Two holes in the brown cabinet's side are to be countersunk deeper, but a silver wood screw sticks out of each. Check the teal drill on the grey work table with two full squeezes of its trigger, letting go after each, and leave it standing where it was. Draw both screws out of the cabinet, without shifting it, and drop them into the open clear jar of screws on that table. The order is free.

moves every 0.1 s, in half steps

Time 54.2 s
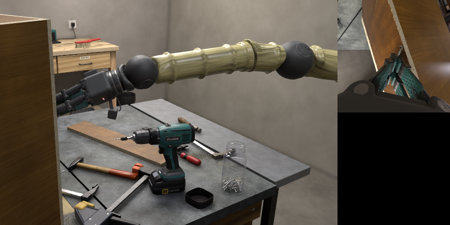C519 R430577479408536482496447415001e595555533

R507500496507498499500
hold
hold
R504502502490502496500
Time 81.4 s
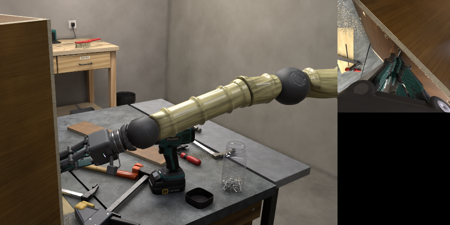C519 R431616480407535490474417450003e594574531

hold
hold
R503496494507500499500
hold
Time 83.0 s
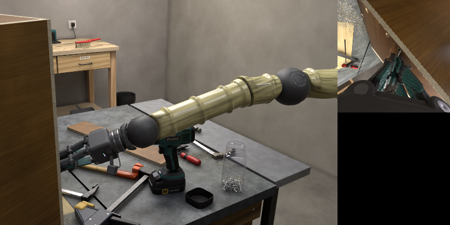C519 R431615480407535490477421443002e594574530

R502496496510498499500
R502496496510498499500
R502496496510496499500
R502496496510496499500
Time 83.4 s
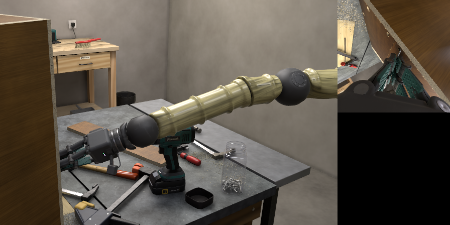C519 R431615480407535490478423440002e594575530

R502496496510498499500
R503496494508498500500
R503496494510496502500
R502496496511496500500
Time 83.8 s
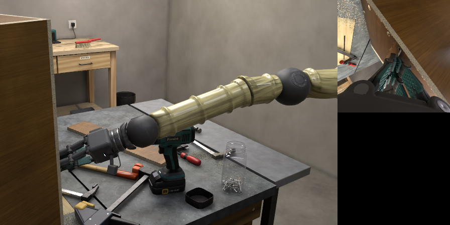C519 R431615479407535490479425437002e594574530

R502496496
R502496496510498499500
R502496496510496499500
R502496496510496499500
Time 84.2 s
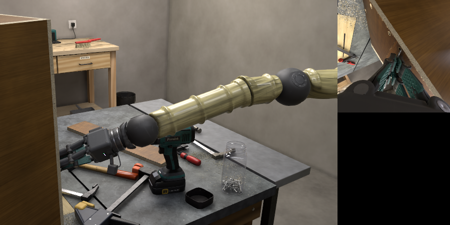C519 R430615479407535490480427434002e594574530

R502496496510498499500
R503496494508498500500
R503496494508498500500
hold
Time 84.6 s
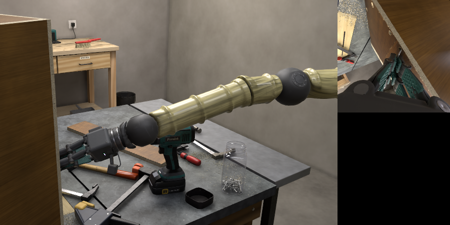C519 R430614479407535490481429432002e594574529

hold
R502496496506498500500
hold
R502496496507498499500
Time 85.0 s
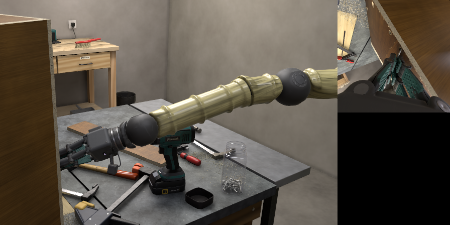C519 R430614479407535490481430431003e594574529

R502496496508498500500
R502496496508496500500
hold
R502496496507498502500
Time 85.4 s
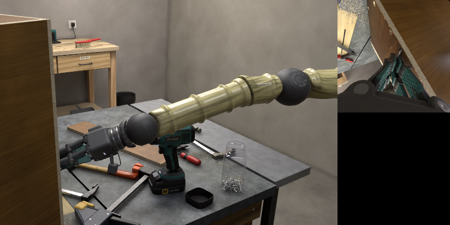C519 R430614479407536490482432429003e594574529

R503496494508498500500
R503496494508496500500
hold
R502496496507498502500
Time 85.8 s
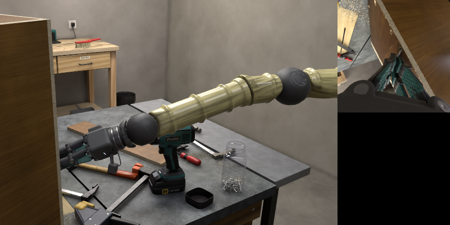C519 R430614479407535490482433428003e594574529

R502496496508498500500
R502496496508496500500
hold
R502496496507498502500
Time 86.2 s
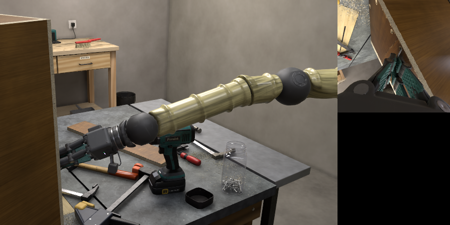C519 R430613479407535490483435426003e594574529

R503496494508498500500
R503496494508496500500
hold
R502496496506498500500
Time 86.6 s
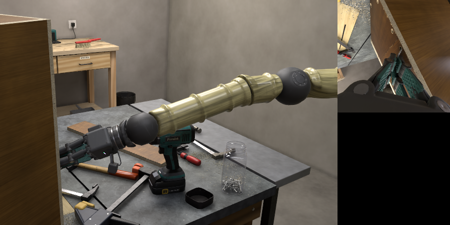C519 R430613479407535490484437424003e594574529

R502496496508498500500
R502496496508496500500
hold
hold
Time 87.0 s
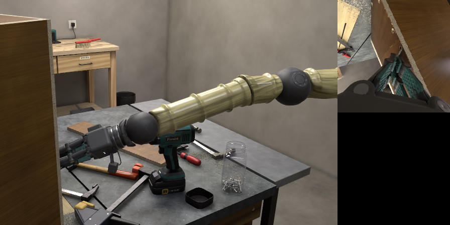C519 R430613479407536490485438423003e594574529

R502498496506498500500
hold
R503498494506498500500
hold
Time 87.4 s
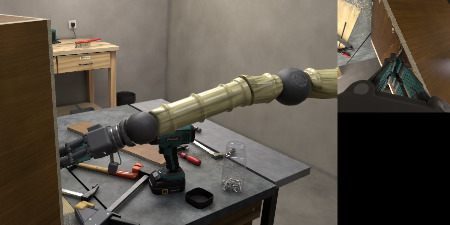C519 R430613479407536490485439422003e594574529

R502496496506498500500
R502496496506498500500
R502498496506498500500
R502498496
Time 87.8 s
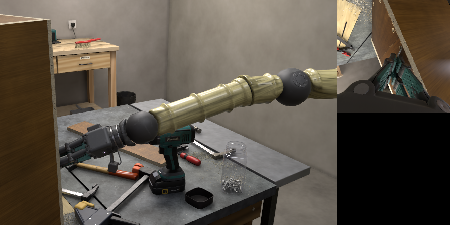C519 R430613479407536490485440421002e594574528

R502498496506496500500
R502498496507496502500
hold
R503498497506498500500
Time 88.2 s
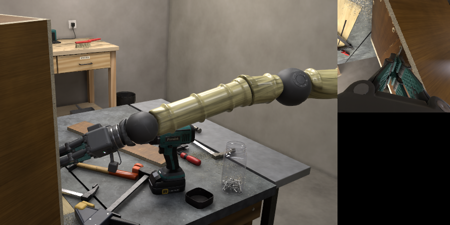C519 R430612479407535490486442420002e594574528

hold
R503498497506496500500
hold
R503498497506498500500
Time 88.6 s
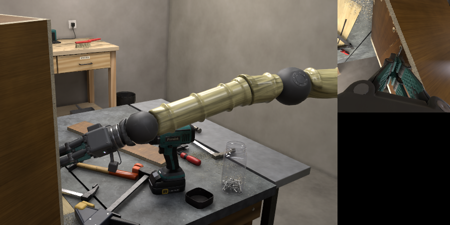C519 R430612479407535490487443419002e594574529

hold
hold
R500500500490504498500
R498502504475510497500
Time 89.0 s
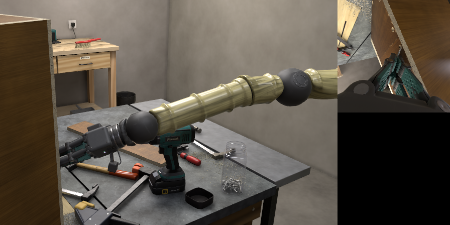C519 R430612479407536490484438423001e594574528

R500506506466512496500
R501508507466514496500
R503510509466514496500
R504512510465514495500
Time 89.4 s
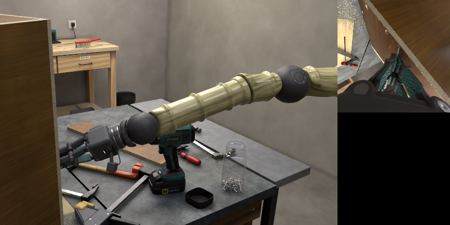C519 R431614480407535490476421444001e594573531

R504514510465514495500
R504514510463514496500
R504516510463514496500
R504516510465514495500
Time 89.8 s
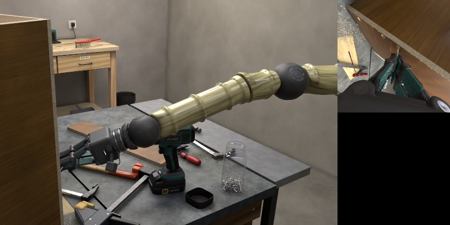C519 R432616482407535490469410470000e593571534

R505518509463516494500
R505518509462514495500
R505518509463514496500
R505518509465514495500
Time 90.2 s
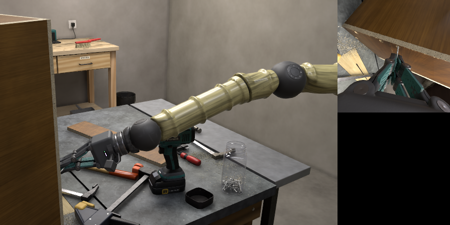C519 R433619482407535490465406499000e592571536

R507518507465514495500
R508520506465516495500
R507518504465516495500
R506516503469512497500
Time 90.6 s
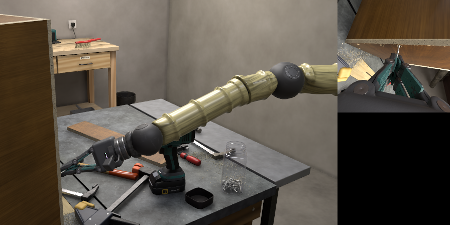C519 R434623482407535490463411527000e592572538

R501502504493504498500
R498492507518494502500
R496486507530490502500
R496486507531488503500
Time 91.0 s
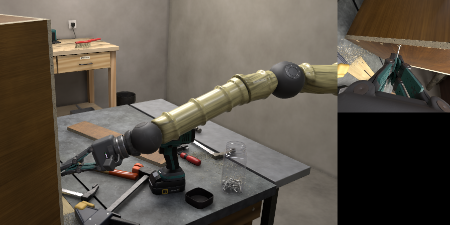C519 R433622483407536490463408514001e592571538

R497490506520492503500
hold
hold
R498492507516496502500
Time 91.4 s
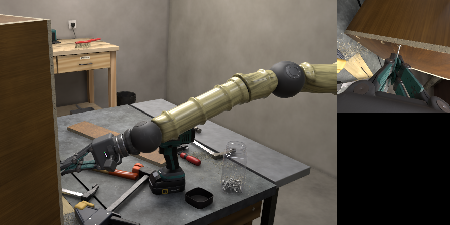C519 R433621483407536489464407506001e592571538

R498488510528490503500
R498488510528490503500
R498490510521492502500
R500498508500500500500
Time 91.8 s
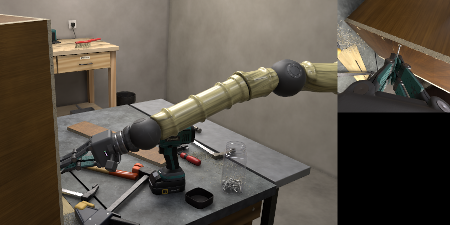C519 R432619483407536490465407489001e592570537

R504508507479510498500
R505512509469514497500
R507514507466514496500
R507514507466514496500
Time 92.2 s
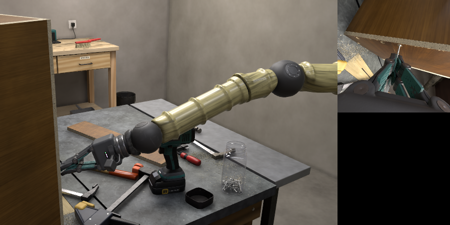C519 R433622483407535490464408515001e592570539

R508514506468514495500
R507512504468514495500
R507512504472512497500
R501502507496502498500
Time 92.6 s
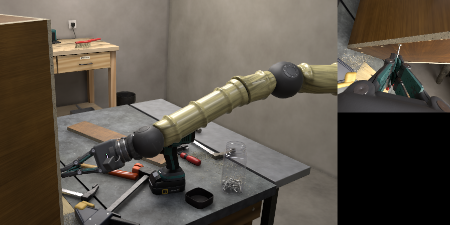C519 R434624483407535490464414536001e592572540

R497492511520492500500
R497486511532488502500
R497486506531488503500
R499490499520494503500
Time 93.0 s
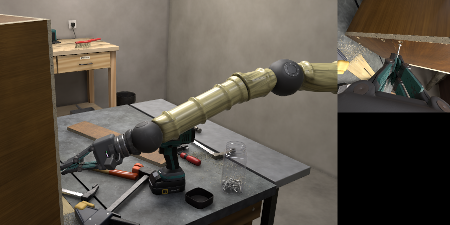C519 R433622485407536490463408515001e592570540

R500496497507498502500
R500498497
R501498501
R501498501
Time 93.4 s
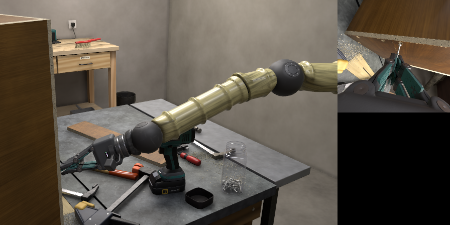C519 R433622485407535490463408513001e592570540

R503496500
R517488506
R531472515
R539442521
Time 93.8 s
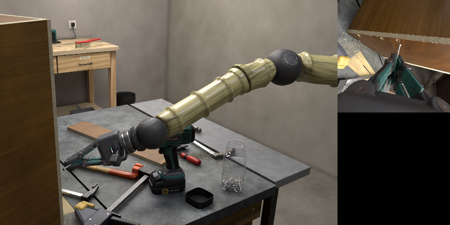C519 R438618486407535490464408513001e591563545

R545416521
R549406519
R555410522503498497500
R559426527509494497500e520420575
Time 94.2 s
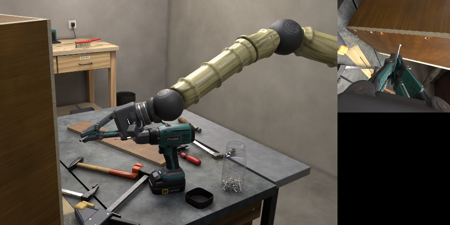C519 R449598492407535490464408512001e594541561

R563446528514488497500
R564468527520482498500
R564482527527476496500
R569492526528474495500
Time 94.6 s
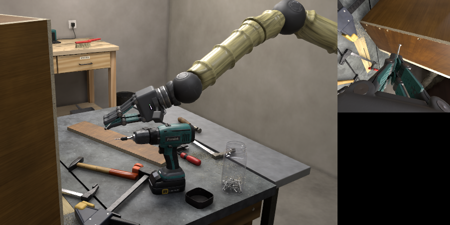C519 R463592498410539482462408490001e600527577

R572498528528474495500
R573500530528476498500
R573500530530476496500
R573502530528474495500
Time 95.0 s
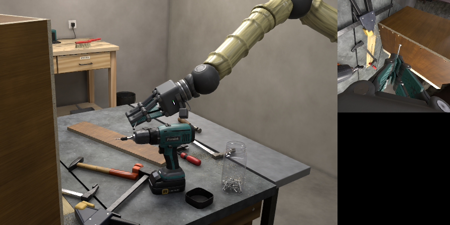C519 R479592504414545475465413464001e607515589

R573500530528474495500
R574500531530474496500
R573502530530476496500
R574502528530476496500
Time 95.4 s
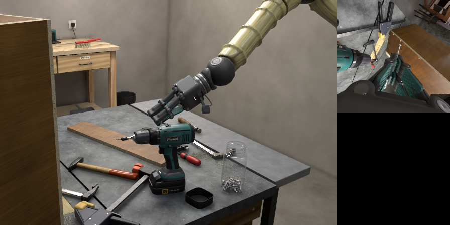C519 R495593511420553470472424441001e617502595

R574500528530476496500
R574500528530474496500
R573502530530474496500
R574502531531476495500
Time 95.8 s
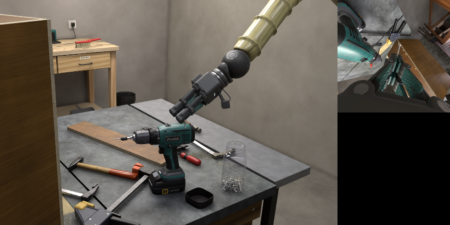C519 R511594518427561468485440421001e628488594

R571500531530476494500
R573502530528476495500
R576506530530476496500
R571512531530476496500
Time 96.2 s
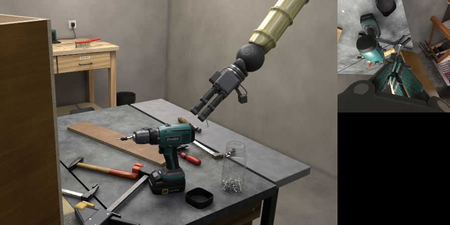C519 R527595525435569469499459409001e640475587

R566516528530476496500
R560520525528476498500
R556522524526478498500
R553530524516486496500
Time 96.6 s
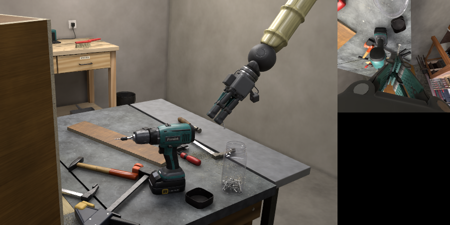C519 R541600531441576473514477404001e647468582

R550534521
R548540521
R545542521e490522559
R536540515e488524553
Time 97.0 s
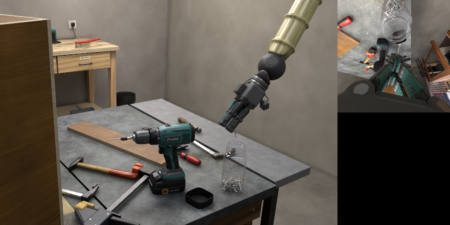C519 R551609535441576473515477404001e647471592

R525532509e488522537
R513518505e494512517
Re498504504
R501498499
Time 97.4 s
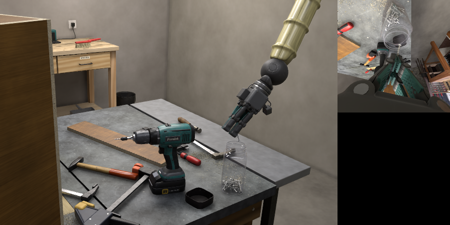C519 R553612536441576473515477404001e645474597

hold
hold
R500508500
R501516499
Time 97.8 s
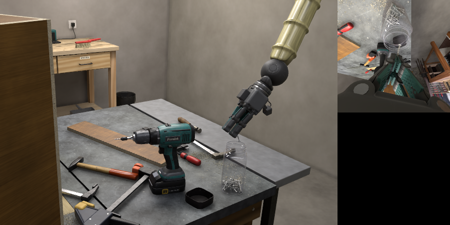C519 R553613536442576473515477404001e645474597

R501518499
R501516501500500500528
R503510500
R501502499
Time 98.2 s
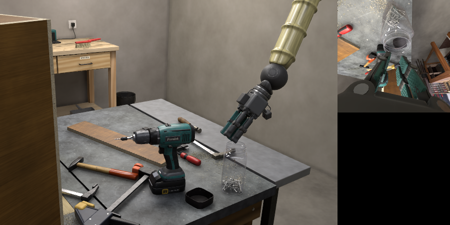C519 R553616536442576473515477404035e642477599

hold
hold
hold
hold
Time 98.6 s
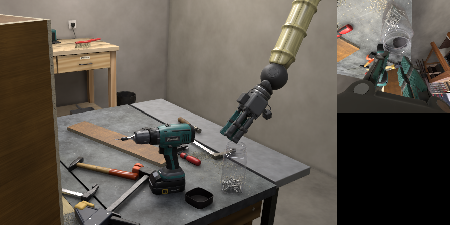C519 R553616536442576473515477404034e642477599

R494484500504498502500
R486464500508496500540
R470446498513492499540
R456434498517490500540
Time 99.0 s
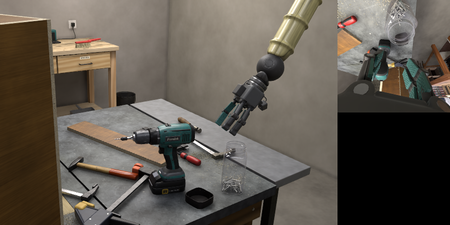C519 R548607537443578476519485403076e647470588

R441436502520490500539
R425442503521488502500
R414464502518490502500
R409486504513492502500
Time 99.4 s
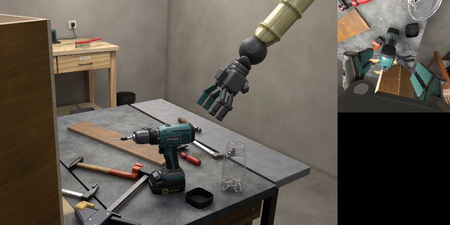C519 R531597537444581483527498404101e649465563

R414506505
R422518505
R445520503
R466514499
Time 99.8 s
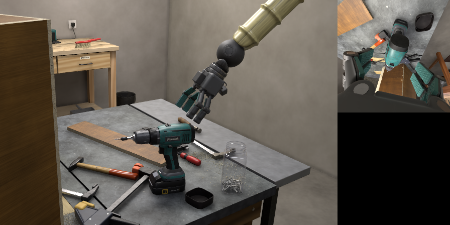C519 R516600538444581483528500404101e638473558

R487506498
hold
hold
R500500500
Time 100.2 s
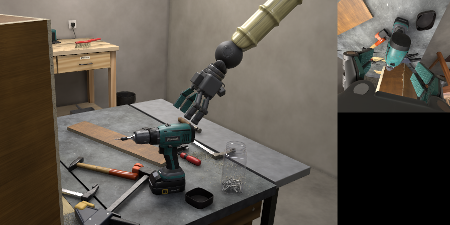C519 R515601538443581483528500404101e637474558

R497502500
R492514497
R483526494
R473540492
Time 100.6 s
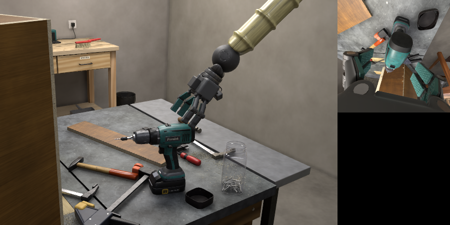C519 R512605537443581483528500404101e634477558

R466546491
R465550489
R469546488500500500500
R476536492
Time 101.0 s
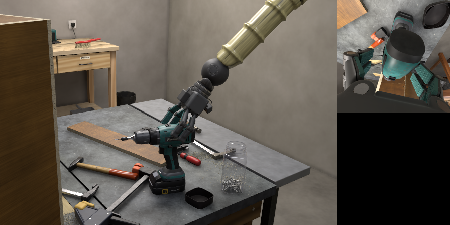C519 R505615535444581484528500404101e625486557

R482526495
R492514497
hold
hold
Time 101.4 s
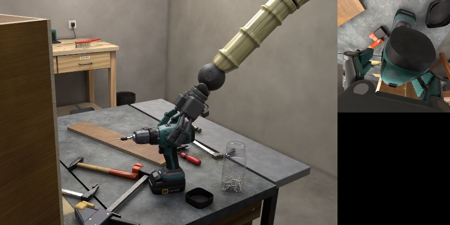C519 R503618535444581483528500404101e622489556

R504498499500500500460
R501498499500500500460
R500498500500500500460
R500500500500500500460
